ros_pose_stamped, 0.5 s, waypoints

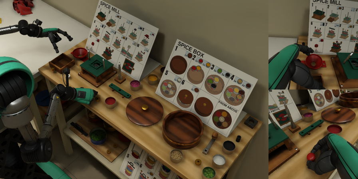R 442 -99 14, 58 34 -74, 50 -86 0, 10, tips 15 29 124, 16 64 125, 7 45 62, -10 42 56, -22 42 51. L 523 185 128, 17 -66 -74, -97 -24 -1, 96, tips 15 12 123, 24 -105 124, 6 -106 125, -10 -40 66, -22 -39 60. Base. Camera -265 -1013 1231, 52 46 -72, 66 -75 0
right_pose: {position: {x: 0.4416, y: -0.0992, z: 0.0144}, orientation: {x: -0.901, y: -0.242, z: -0.346, w: 0.095}}
right_gripper: {position: 0.0102}
right_thumb: {thumb_x: 0.0150, thumb_y: 0.0295, thumb_z: 0.1241}
right_index: {index_x: 0.0157, index_y: 0.0641, index_z: 0.1251}
right_middle: {middle_x: 0.0067, middle_y: 0.0452, middle_z: 0.0624}
right_ring: {ring_x: -0.0101, ring_y: 0.0419, ring_z: 0.0563}
right_little: {little_x: -0.0217, little_y: 0.0416, little_z: 0.0511}
left_pose: {position: {x: 0.5225, y: 0.1847, z: 0.1282}, orientation: {x: 0.732, y: -0.577, z: 0.288, w: 0.221}}
left_gripper: {position: 0.0960}
left_thumb: {thumb_x: 0.0151, thumb_y: 0.0123, thumb_z: 0.1230}
left_index: {index_x: 0.0240, index_y: -0.1054, index_z: 0.1243}
left_middle: {middle_x: 0.0060, middle_y: -0.1062, middle_z: 0.1253}
left_ring: {ring_x: -0.0100, ring_y: -0.0400, ring_z: 0.0660}
left_little: {little_x: -0.0218, little_y: -0.0391, little_z: 0.0598}
base: {forward: 0.0000, left: 0.0000, turn_left: 0.000}

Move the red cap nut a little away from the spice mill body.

right_pose: {position: {x: 0.4419, y: -0.0989, z: 0.0130}, orientation: {x: -0.902, y: -0.242, z: -0.345, w: 0.094}}
right_gripper: {position: 0.0124}
right_thumb: {thumb_x: 0.0152, thumb_y: 0.0275, thumb_z: 0.1242}
right_index: {index_x: 0.0161, index_y: 0.0660, index_z: 0.1253}
right_middle: {middle_x: 0.0067, middle_y: 0.0445, middle_z: 0.0629}
right_ring: {ring_x: -0.0105, ring_y: 0.0415, ring_z: 0.0567}
right_little: {little_x: -0.0211, little_y: 0.0408, little_z: 0.0517}
left_pose: {position: {x: 0.5229, y: 0.1852, z: 0.1279}, orientation: {x: 0.732, y: -0.577, z: 0.288, w: 0.221}}
left_thumb: {thumb_x: 0.0150, thumb_y: 0.0120, thumb_z: 0.1231}
left_ring: {ring_x: -0.0101, ring_y: -0.0400, ring_z: 0.0659}
left_little: {little_x: -0.0215, little_y: -0.0391, little_z: 0.0597}
